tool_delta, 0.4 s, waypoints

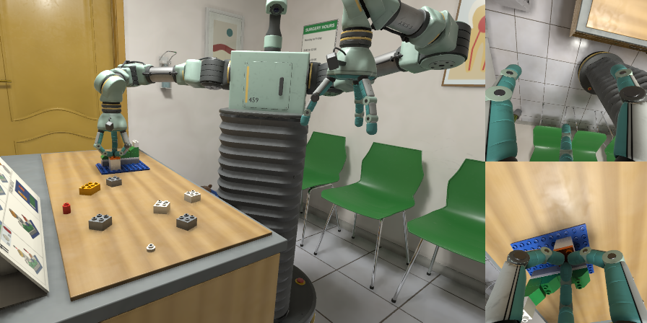R -431 237 958, 0 100 0, -98 0 19, 7, tips 0 -12 132, 10 6 132, -10 5 132. L 220 50 609, 0 100 0, -97 0 22, 142, tips 0 82 147, 71 -41 147, -71 -41 147. Base. Camera 298, 1 23 97, 100 -6 0

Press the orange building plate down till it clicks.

R500499489500500500508t500496504i503501502m497501503 L499501499 B500500500
